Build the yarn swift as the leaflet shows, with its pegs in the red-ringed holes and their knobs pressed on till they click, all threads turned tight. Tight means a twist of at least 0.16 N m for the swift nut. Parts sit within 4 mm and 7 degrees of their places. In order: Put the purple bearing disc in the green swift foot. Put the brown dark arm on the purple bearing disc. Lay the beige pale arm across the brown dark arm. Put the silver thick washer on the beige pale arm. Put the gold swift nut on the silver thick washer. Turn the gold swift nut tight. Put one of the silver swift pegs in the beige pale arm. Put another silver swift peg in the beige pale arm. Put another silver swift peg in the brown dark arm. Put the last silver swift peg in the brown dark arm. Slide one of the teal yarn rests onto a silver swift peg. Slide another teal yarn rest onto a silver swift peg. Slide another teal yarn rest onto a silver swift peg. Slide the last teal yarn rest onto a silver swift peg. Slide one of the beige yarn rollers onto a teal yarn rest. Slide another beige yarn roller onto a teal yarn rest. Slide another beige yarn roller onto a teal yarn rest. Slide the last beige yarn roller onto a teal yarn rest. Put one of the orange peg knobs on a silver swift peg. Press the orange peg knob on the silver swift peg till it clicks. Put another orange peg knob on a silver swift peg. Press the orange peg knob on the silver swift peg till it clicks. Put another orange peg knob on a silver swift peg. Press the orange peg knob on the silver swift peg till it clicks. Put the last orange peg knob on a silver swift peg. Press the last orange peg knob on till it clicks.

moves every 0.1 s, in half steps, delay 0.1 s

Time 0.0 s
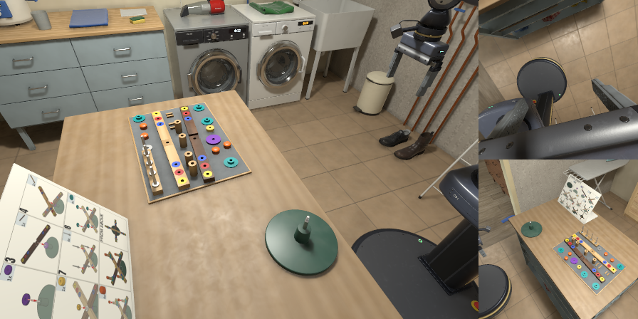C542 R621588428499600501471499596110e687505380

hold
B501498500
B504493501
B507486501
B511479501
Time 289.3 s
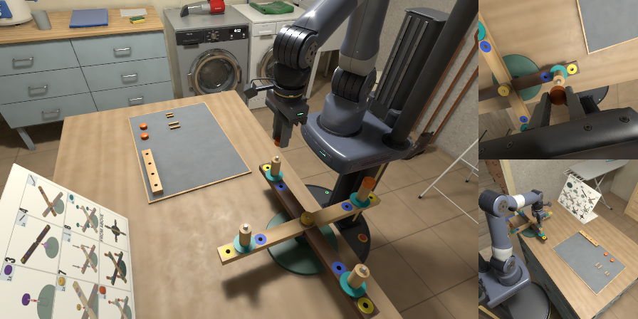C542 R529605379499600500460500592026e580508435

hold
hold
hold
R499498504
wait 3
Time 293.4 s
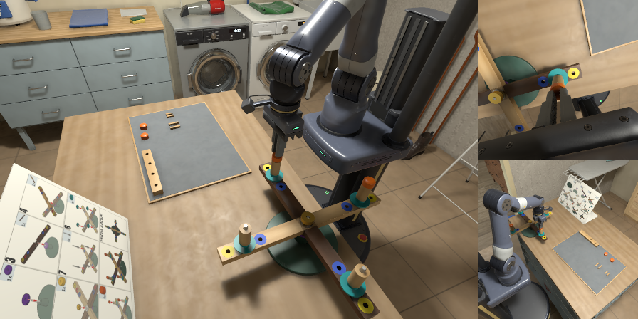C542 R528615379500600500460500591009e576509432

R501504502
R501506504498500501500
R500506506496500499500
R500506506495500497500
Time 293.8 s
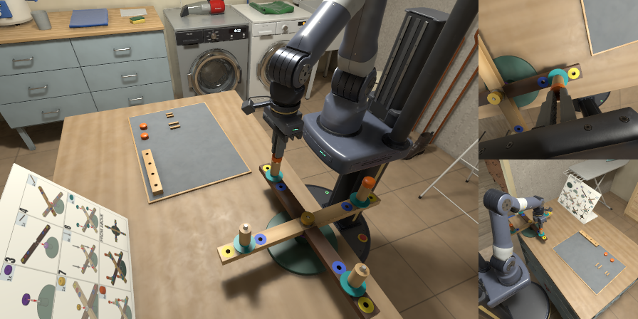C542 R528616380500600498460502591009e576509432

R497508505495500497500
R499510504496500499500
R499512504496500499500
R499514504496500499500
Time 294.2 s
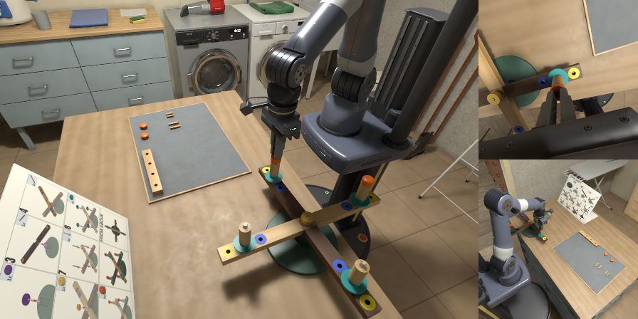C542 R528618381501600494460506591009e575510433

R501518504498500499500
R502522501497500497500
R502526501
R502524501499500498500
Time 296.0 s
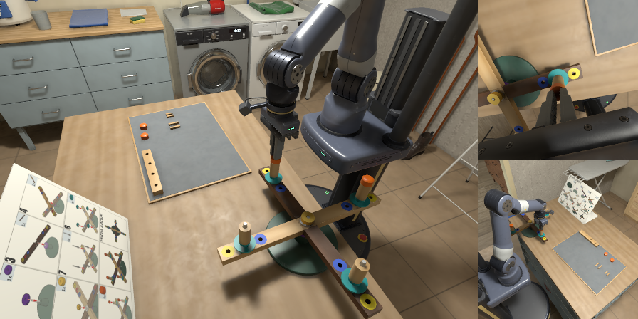C542 R528618381502600493460507591009e575510433

R502492499504500501500
R501492498505500503500
R501492498505500503500
R503492497507500502500
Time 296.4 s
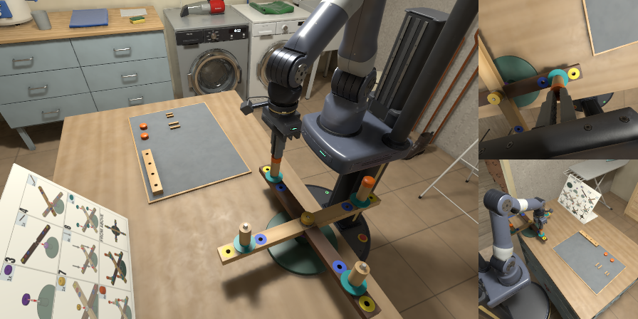C542 R528617380500600497460503592009e576510432

R503492497
R500494500502500501500
R499494502
R501494502
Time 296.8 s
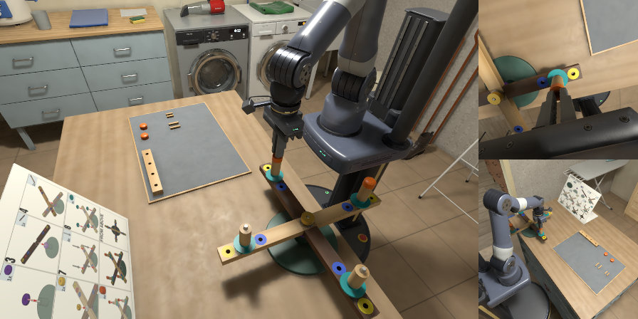C542 R528615380499600500460500592009e576509432

hold
hold
hold
R497484503500498500531
R488470509
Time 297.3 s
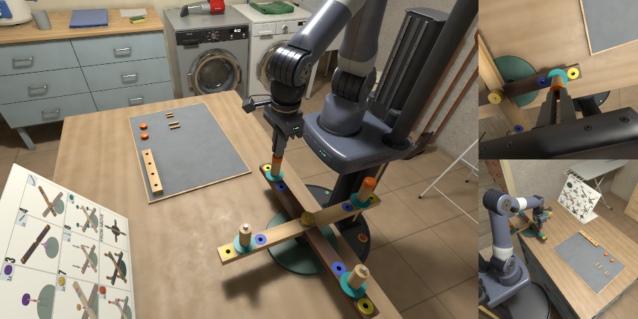C542 R528614380499600500459500591014e577509433

R461472525499500502500
R432484541
R413498554497500505500
R406510558496500507500
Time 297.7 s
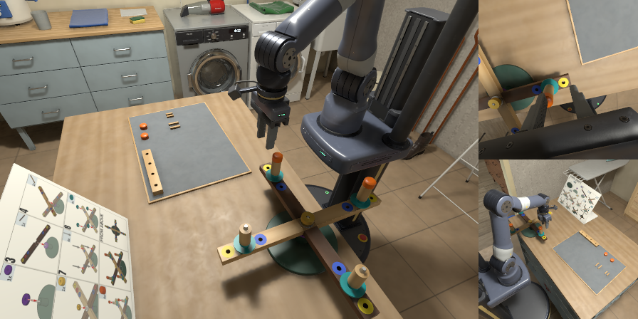C542 R512610389497600498459501591040e574509435

R406518558498500507500
R403524557498500509500
R403528557498500509500
R407528556498500507500
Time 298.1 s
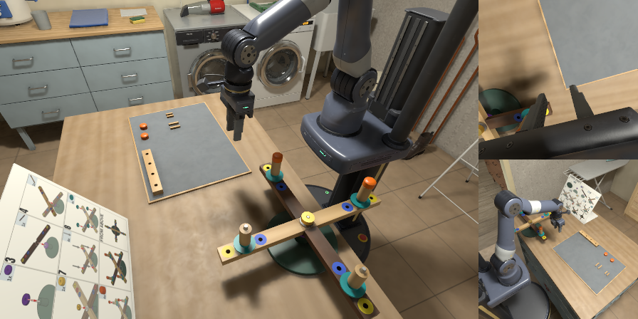C542 R491616401492600496459500591040e563513436

R405530556498500507500
R407530556498500509500
R409530555496498509500
R407532556496498509500
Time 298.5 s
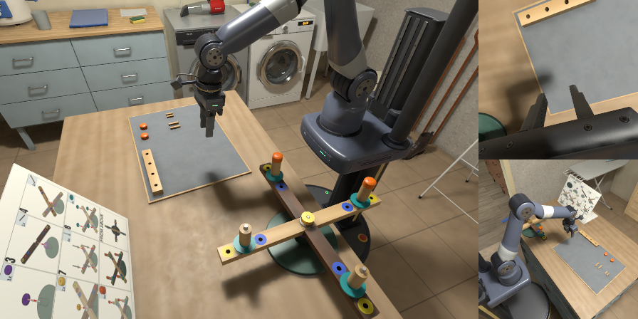C542 R473622412487599494459500591040e549519438

R407534556498500509500
R409534555498500507500
R407536556498500507500
R411536553498500509500
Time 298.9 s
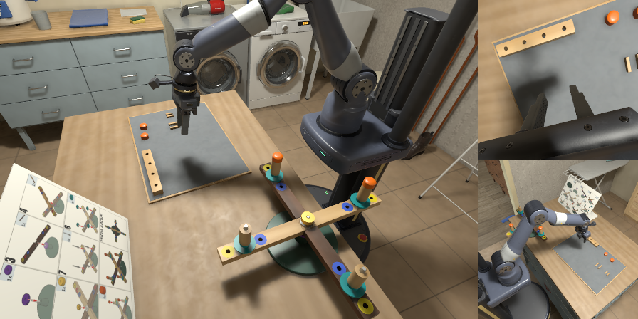C542 R452630424483598492458500591040e535529442

R411536553498500509500
R409536555498500507500
R411538555497500505500
R414540552
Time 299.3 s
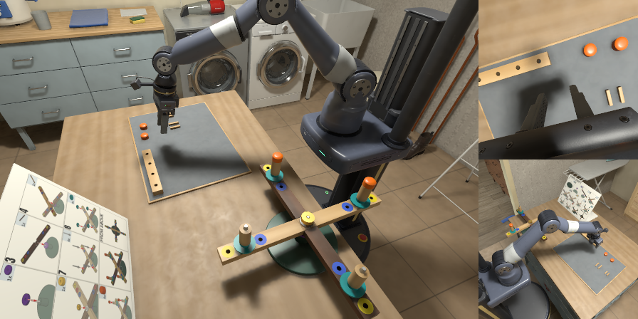C542 R432638435479597490458500591040e521544447

R418542551
R426540547
R445532533
R468522521
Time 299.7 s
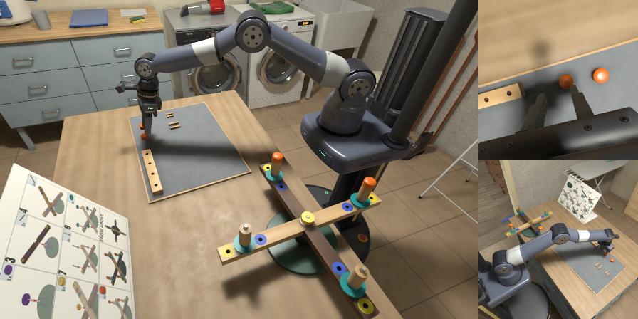C542 R415648445478597490458500591040e510565452

R486512508
hold
R500500500
hold
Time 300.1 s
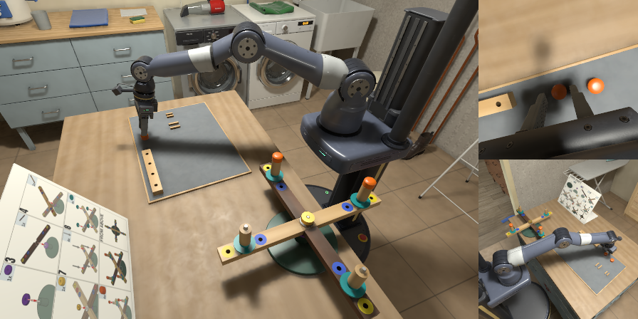C542 R414649446478597490458500591040e508569453

hold
hold
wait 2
R504496499
hold
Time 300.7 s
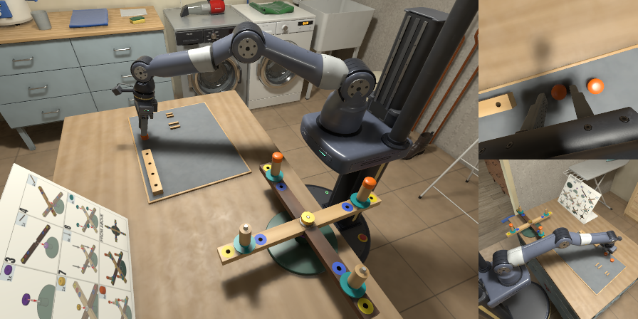C542 R414649446478597490458500591040e509568453

R504498499
hold
hold
R502510499
R502520501
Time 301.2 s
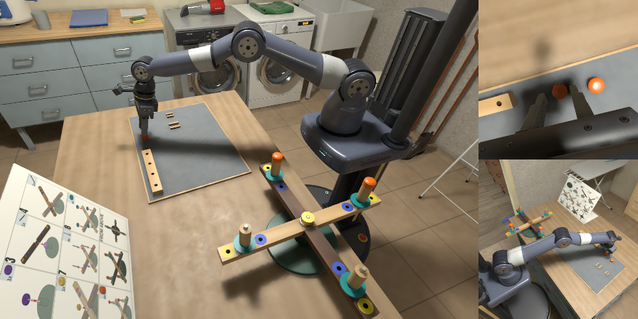C542 R414649446478597490458500591040e509568452

R504526501
R502524501
R502516499
R502508499
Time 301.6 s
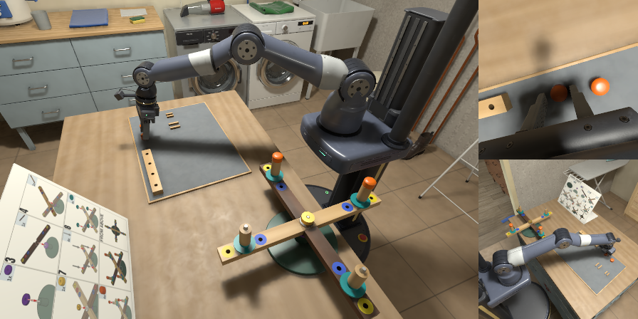C542 R414655446478597490458500591040e508571452

hold
R502500501
R502498501500498500460
hold
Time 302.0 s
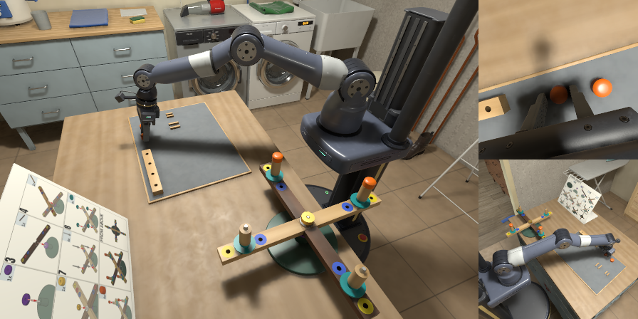C542 R414655446478597490458500591039e508571453

hold
hold
hold
hold
R502482499
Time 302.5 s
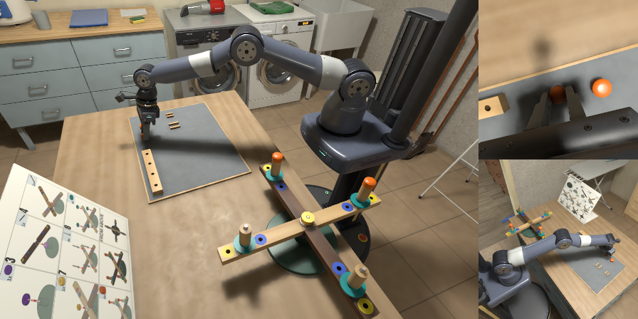C542 R414655446478597490458500591027e508571453

R507464494
R528456474
R553456451
R569458434
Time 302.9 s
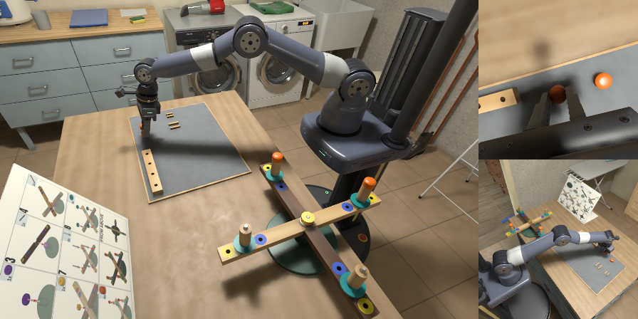C542 R420647440478597490458500591027e512559450

R576464428
R579468425
R579470425
R579470425500502500500
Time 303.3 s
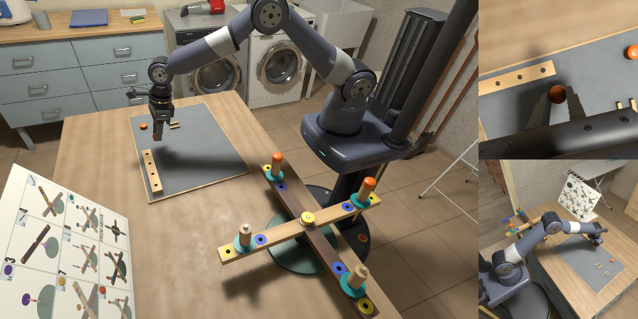C542 R437640424478597490458500591027e523541442

R577472426
R577474426499500498500
R579474425
R579474425
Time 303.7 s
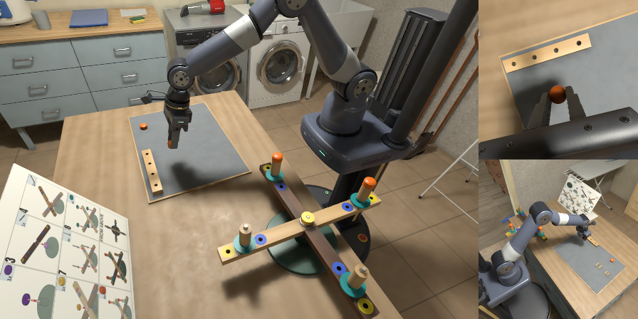C542 R456634405478597490458500591027e535530434

R579474425
R579476425
R579476425
R579476425
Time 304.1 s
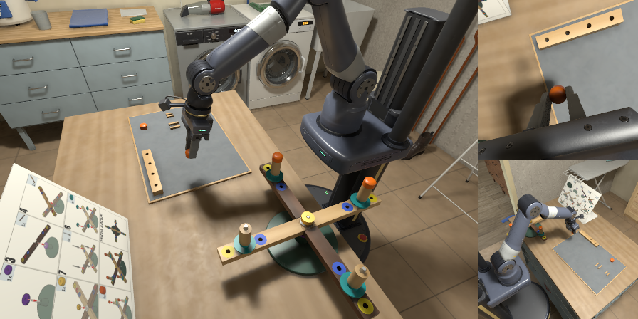C542 R471629391478597490458500591027e546523428

R579476425
R579478425500502500500
R579478425
R577478426
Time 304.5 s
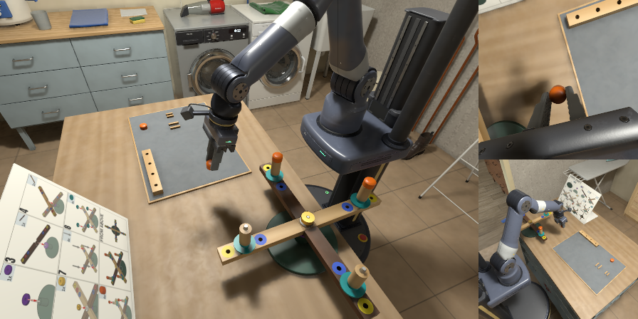C542 R491624372477597490459499591027e557519423

R577478426
R579478425
R578478427
R577480426
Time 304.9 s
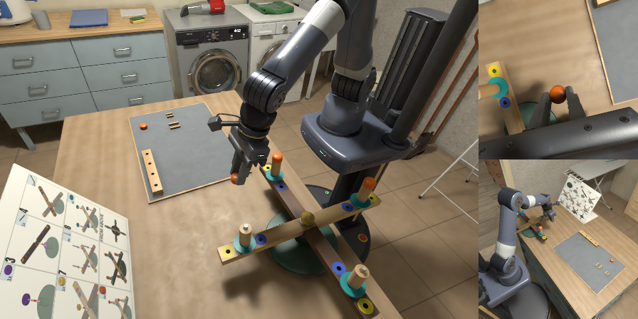C542 R506620357477597490459500591027e566517418

R577480426
R577478426
R577480426
R577480426
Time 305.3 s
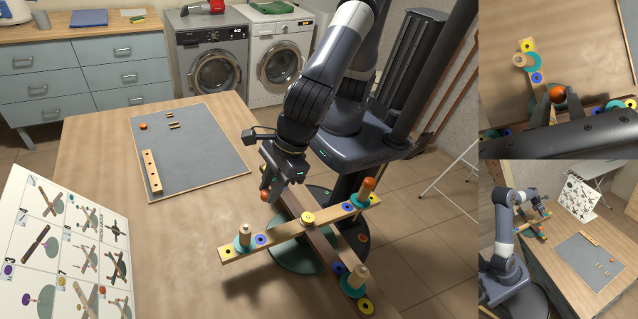C542 R524616340478597490459500591027e573518412

R577480426
R576482426
R577482426
R577482426
